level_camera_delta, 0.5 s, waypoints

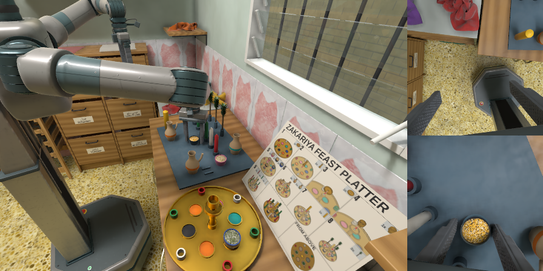R -48 602 826, 0 100 0, -97 0 25, 67. L -400 308 1082, 0 100 0, 51 0 -86, 128. Base. Camera 633, 0 57 82, 100 0 0

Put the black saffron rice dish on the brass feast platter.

R500498500500500500474 L500500500 B500500500
